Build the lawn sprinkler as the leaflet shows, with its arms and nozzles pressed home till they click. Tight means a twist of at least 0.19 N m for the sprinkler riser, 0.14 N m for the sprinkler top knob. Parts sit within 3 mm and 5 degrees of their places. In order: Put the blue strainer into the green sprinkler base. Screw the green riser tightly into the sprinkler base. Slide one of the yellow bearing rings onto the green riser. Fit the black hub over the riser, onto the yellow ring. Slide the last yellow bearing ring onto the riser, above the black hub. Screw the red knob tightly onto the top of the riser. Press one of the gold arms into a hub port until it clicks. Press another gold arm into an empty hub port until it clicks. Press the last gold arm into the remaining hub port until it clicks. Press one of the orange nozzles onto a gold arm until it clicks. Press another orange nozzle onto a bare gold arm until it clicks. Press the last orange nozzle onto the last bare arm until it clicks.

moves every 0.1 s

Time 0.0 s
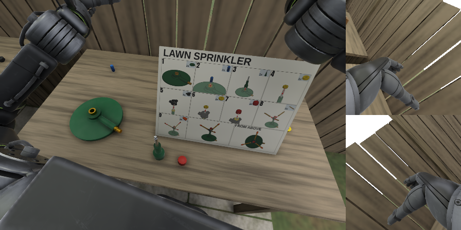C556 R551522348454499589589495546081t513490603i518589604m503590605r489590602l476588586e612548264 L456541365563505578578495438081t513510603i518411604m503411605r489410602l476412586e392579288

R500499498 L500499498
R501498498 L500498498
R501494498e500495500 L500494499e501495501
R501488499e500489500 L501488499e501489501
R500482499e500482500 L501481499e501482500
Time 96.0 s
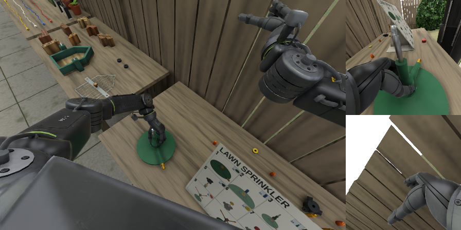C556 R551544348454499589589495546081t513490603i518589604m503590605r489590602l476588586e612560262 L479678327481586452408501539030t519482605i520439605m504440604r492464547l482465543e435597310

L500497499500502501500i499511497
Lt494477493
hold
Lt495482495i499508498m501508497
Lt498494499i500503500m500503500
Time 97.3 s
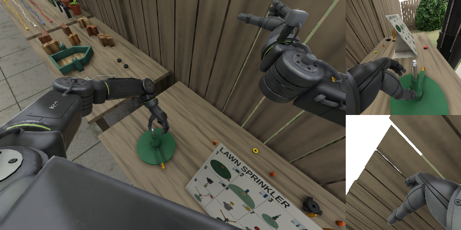C556 R551543348454499589589495546081t513490603i518589604m503590605r489590602l476588586e613560262 L482658333480586453408500540052t515493605i520428605m504429606r492466550l482467545e432584316

L499432499t497501500r500500502e473458508
L499440498m501500500r500500503l501500504e479464505
L500452498t499500500e486470504
L500471498e494481503
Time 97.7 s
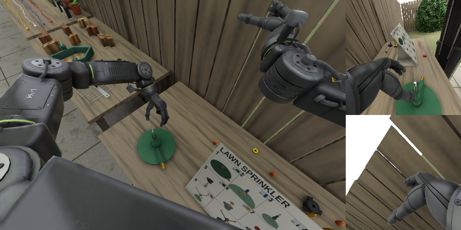C556 R551543348454499589589495546081t513490603i518589604m503590605r489590602l476588586e613560262 L482639333480586453408500540053t513494605i520428605m505428605r492466554l482467549e423570319

L500486499r500500502l500500501
hold
hold
hold
B501503505
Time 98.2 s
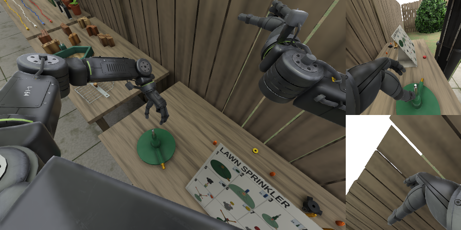C556 R551544348454499589589495546081t513490603i518589604m503590605r489590602l476588586e613560262 L482637333480586453408501540053t513494605i520428605m505428605r492466555l482467550e422568319

B505511518
B509523536
L495501502500500500500 B513532551
B514536558
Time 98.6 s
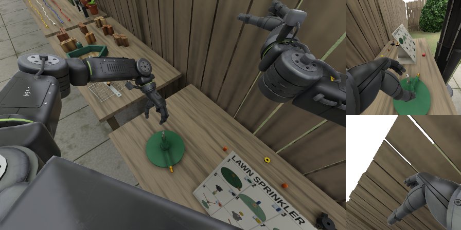C556 R550544348454499589588496546081t513490603i518589604m503590605r489590602l476588586e610560264 L480637334479586453408500540053t513494605i520428605m505428605r492466555l482467550e420568321

B514535556
L500499497 B512529545
B508518529
hold
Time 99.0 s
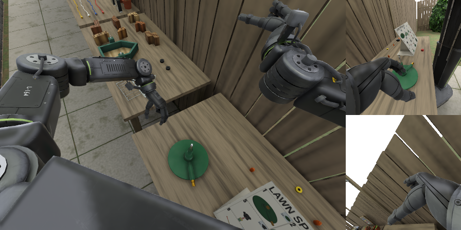C557 R551543347454500589589495546081t513490603i518589604m503590605r489590602l476588586e616559259 L483638331480586452408501540053t513494605i520428605m505428605r492466555l482467550e425568316

hold
hold
hold
hold
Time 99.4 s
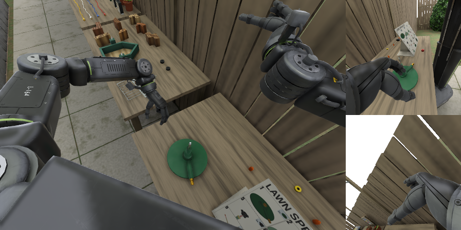C556 R551543348454499589589496546081t513490603i518589604m503590605r489590602l476588586e611560263 L481637333479586453408500540053t513494605i520428605m505428605r492466555l482467550e421568320

hold
hold
hold
hold
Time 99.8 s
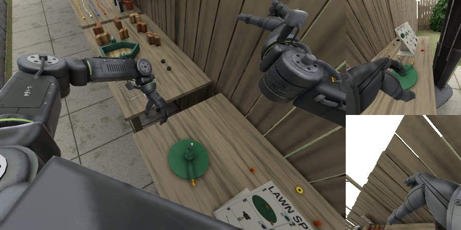C556 R551543347454499589589495546081t513490603i518589604m503590605r489590602l476588586e613560261 L482637332480586453408500540053t513494605i520428605m505428605r492466555l482467550e423568318

hold
hold
hold
hold
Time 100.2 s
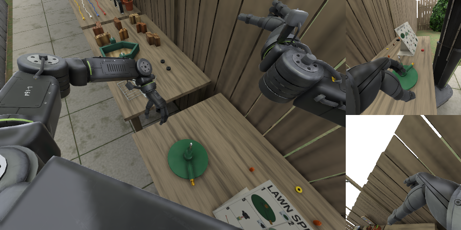C556 R551543348454499589589495546081t513490603i518589604m503590605r489590602l476588586e613560262 L482637333479586453408500540053t513494605i520428605m505428605r492466555l482467550e422568319

Rm500498500
Ri498500500m500483498r500489501l500497502
Ri496500500m500460486r500467495l501480506
Ri496500500m501452466r501448473l505453495
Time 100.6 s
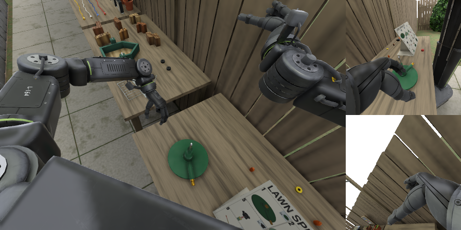C556 R551543348454499589589495546078t513490603i516589604m503570603r489576603l477582589e613560262 L482637333479586453408500540053t513494605i520428605m505428605r492466555l482467550e422568319

Ri497500500m502466461r502456458l506449471
Rm502486472r502478460l504467461
Rm501497488r501496478l501491472
Rm500500496l500500489
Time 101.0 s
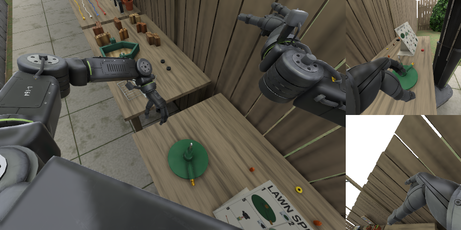C556 R551543348454499589589495546061t513489603i513589604m505537564r492533558l482532555e613560262 L482637333479586453408500540053t513494605i520428605m505428605r492466555l482467550e422568319

R501500498t500501500i500499500r500500497l500501495
R508511491497501499500t500506501i500494501m500500499e505511491
R519528482492502498500t500509499i500489497r500500499e511528477
R529543473488504497500t500512494i500485489e513542465
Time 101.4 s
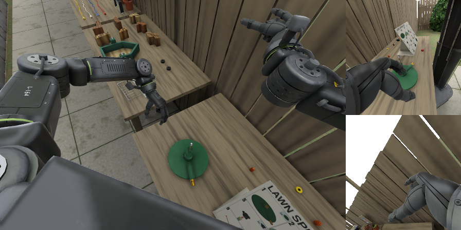C556 R553547345454503589589496546052t513495604i513582605m505537562r492534555l482533551e615563258 L482637332480586453408500540053t513494605i520428605m505428605r492466555l482467550e423568319

R535552468486505497500t500513488i500487487e512548456
R537554466485505497500t500511488i500490490e511542451
R537555467485505496500t500510492i500497496
R537555467485505496500t500504496i500497499
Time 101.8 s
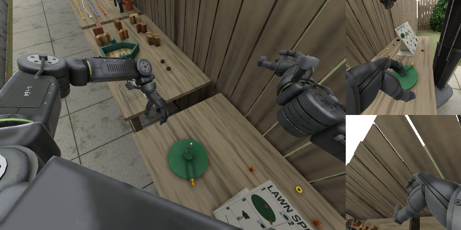C556 R566566335460520589591500541029t513510592i513567592m505537562r492534555l482533551e619577242 L481637333479586453408500540053t513494605i520428605m505428605r492466555l482467550e422568319

R536556468485505496500t500503499i500498500
R536556468485505496500t500503499i500497499
R536556468484505496500t499500500i500499500e512487457
R536555468484505496500t500503499i500496499l501500499
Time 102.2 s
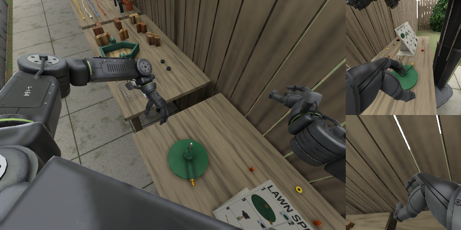C556 R579587324466538586594503535025t513514590i513565591m505537562r492534555l482533551e624576225 L482637333480586453408500540053t513494605i520428605m505428605r492466555l482467550e422568319

R536555467484505496500t500499500i500500501
R536555468484505496500i500501500
R536555468484505496500t501500500
R536555468484505496500i500501500
